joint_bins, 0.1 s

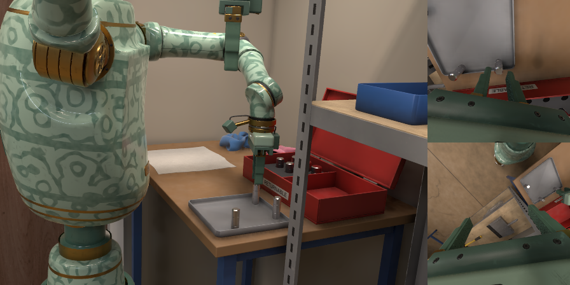R joints -5 134 38 122 -73 100 -162, 327 -250 389, 0 0 -100, 0 100 0, 110. L joints 95 24 -109 105 -120 85 -118, 417 81 76, 0 1 -100, -8 100 1, 30. Torso joints 370. Base. Camera 311 -1039 449, -1 97 -25, 100 2 5

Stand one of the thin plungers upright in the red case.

128 128 128 128 128 128 128 255 127 128 127 128 127 127 128 70 128 128 128 128
